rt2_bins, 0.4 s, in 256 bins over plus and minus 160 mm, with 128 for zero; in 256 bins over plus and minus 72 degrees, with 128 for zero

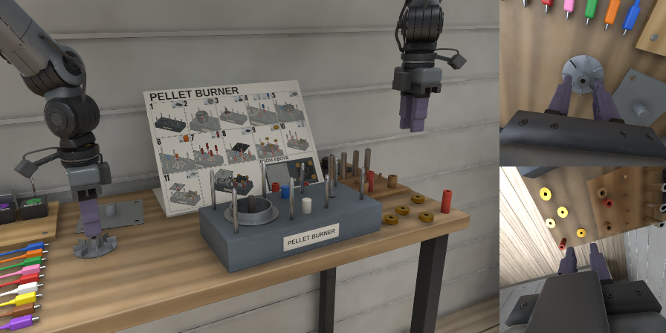R 259 -342 187, 0 0 -100, 99 -12 0, 25. L 362 334 51, 0 0 -100, 100 6 0, 36. Base. Camera -367 312 373, 88 -37 -31, -40 -92 -3

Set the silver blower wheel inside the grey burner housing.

0 128 128 128 128 128 128 188 128 128 112 128 128 128 158 128 128 128
